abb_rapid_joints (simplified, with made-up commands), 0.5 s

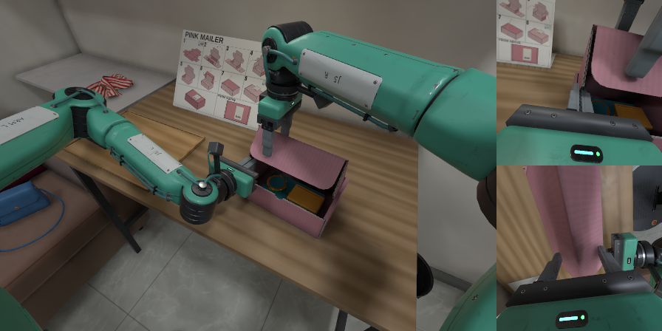R joints 104 14 -97 80 -75 89 -23, 628 2 181, -2 0 -100, -100 4 2, 72. L joints 80 29 -104 121 -6 -90 102, 618 54 104, 98 -5 -21, -4 -100 1, 2. Torso joints 517. Base. Camera 229 -169 523, 61 38 -70, 53 -85 0
T_ROB_R: MoveAbsJ [104.5,13.8,-97.1,79.6,-74.8,89.1,-22.8], v10, fine, tool0;
T_ROB_R: g_MoveTo 72.4;
T_ROB_L: MoveAbsJ [79.8,28.6,-104.1,120.9,-5.8,-90.1,102.2], v10, fine, tool0;
T_ROB_L: g_MoveTo 2.0;
Set_torso [516.9];
Set_base [0.0,0.0,0.0];

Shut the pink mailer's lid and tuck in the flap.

T_ROB_R: MoveAbsJ [102.8,12.9,-98.0,76.6,-76.3,87.9,-25.1], v60, fine, tool0;
T_ROB_R: g_MoveTo 53.8;
T_ROB_L: MoveAbsJ [79.7,28.6,-104.0,120.9,-5.8,-90.3,102.3], v10, fine, tool0;
T_ROB_L: g_MoveTo 0.3;
